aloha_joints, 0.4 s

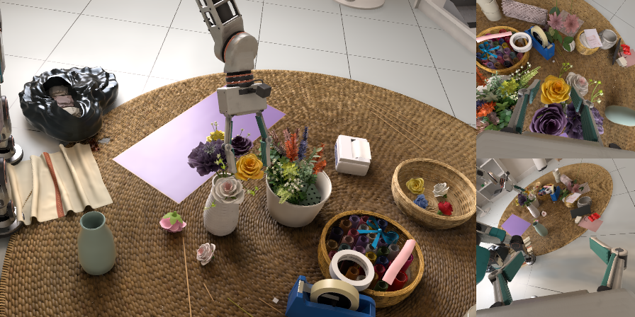R joints 48 36 -39 103 -117 68 -73, 500 -80 439, -4 80 -60, 96 -12 -23, 144. L joints -5 54 0 61 -25 25 -113, 313 745 287, 56 4 -83, 7 -100 0, 74. Torso joints 52. Camera 1054 377 1049, -67 31 -67, 31 94 11
[-0.089, 0.940, 0.004, 1.072, -0.437, 0.445, -1.967, 0.51, 0.831, 0.629, -0.682, 1.796, -2.046, 1.193, -1.272, 1.00, 0.052]

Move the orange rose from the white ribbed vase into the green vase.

[-0.068, 0.940, -0.015, 1.065, -0.442, 0.437, -1.960, 0.39, 0.831, 0.629, -0.682, 1.796, -2.046, 1.193, -1.272, 1.00, 0.052]
